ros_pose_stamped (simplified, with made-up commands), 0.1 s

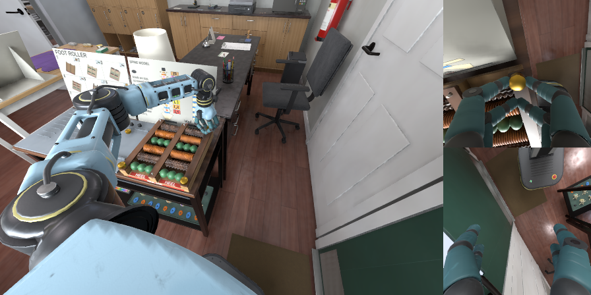R 317 -300 263, 0 0 -100, 16 99 0, 112, tips 19 -66 131, 19 66 131, -19 66 131, -19 -66 131. L 523 386 71, -1 -1 -100, 6 -100 1, 19, tips 19 18 130, 19 -17 130, -19 -5 126, -19 6 126. Base. Head 33 49. Camera 120 44 549, 55 36 -75, 55 -84 0
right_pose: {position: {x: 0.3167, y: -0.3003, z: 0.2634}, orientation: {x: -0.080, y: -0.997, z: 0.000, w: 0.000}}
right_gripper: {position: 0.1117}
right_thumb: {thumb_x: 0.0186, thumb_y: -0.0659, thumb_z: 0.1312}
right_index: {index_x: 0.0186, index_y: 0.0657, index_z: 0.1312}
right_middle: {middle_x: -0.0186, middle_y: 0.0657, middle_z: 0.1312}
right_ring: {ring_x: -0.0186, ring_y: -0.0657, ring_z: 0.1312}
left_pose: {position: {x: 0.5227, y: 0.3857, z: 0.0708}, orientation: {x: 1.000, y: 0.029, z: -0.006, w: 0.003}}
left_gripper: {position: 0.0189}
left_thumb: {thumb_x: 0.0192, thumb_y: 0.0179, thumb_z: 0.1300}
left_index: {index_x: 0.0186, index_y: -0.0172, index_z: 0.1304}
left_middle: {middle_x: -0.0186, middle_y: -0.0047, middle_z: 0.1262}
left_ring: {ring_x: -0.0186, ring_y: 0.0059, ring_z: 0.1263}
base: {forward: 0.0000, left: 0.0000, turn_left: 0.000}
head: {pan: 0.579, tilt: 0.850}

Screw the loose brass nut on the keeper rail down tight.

right_pose: {position: {x: 0.3160, y: -0.3007, z: 0.2635}, orientation: {x: -0.080, y: -0.997, z: -0.001, w: 0.000}}
left_pose: {position: {x: 0.5247, y: 0.3960, z: 0.0735}, orientation: {x: 0.956, y: -0.290, z: -0.043, w: -0.011}}
left_gripper: {position: 0.0036}
left_thumb: {thumb_x: 0.0188, thumb_y: -0.0007, thumb_z: 0.1221}
left_index: {index_x: 0.0186, index_y: 0.0109, index_z: 0.1164}
left_middle: {middle_x: -0.0186, middle_y: 0.0108, middle_z: 0.1171}
left_ring: {ring_x: -0.0186, ring_y: -0.0087, ring_z: 0.1177}
base: {forward: -0.0001, left: 0.0001, turn_left: 0.000}
